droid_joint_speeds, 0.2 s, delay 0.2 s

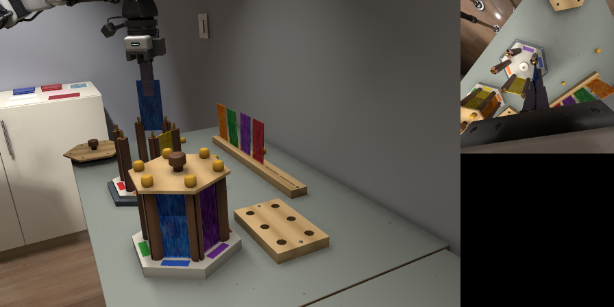R joints -79 109 79 120 68 90 -21, 621 105 216, -1 1 -100, 37 93 0, 1. Torso joints 624. Base. Camera 551 -798 388, 25 90 -35, 96 -29 -5

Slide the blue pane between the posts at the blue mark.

[0.03, -0.19, 0.41, 0.13, 0.39, -0.26, -0.08, 1.00, 0.000, 0.000, 0.000, 0.00]
